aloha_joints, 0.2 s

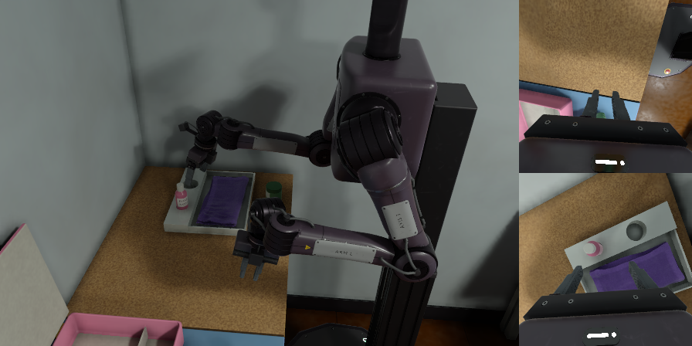R joints 13 1 -11 91 30 -87 -5, 568 -204 157, 29 -3 -96, -24 -97 -4, 86. L joints -29 -1 5 130 -62 -88 -28, 313 185 140, 21 1 -98, -98 -8 -21, 24. Torso joints 877. Base. Camera 155 988 993, 14 -82 -55, -99 -17 1
[-0.502, -0.012, 0.085, 2.266, -1.077, -1.531, -0.490, 0.22, 0.233, 0.016, -0.187, 1.592, 0.529, -1.521, -0.095, 0.78, 0.877, 0.000, 0.000, 0.000]

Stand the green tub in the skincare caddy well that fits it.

[-0.500, -0.013, 0.086, 2.265, -1.077, -1.531, -0.491, 0.22, 0.087, 0.096, -0.205, 1.783, 0.644, -1.585, 0.008, 0.78, 0.877, 0.000, 0.000, 0.000]
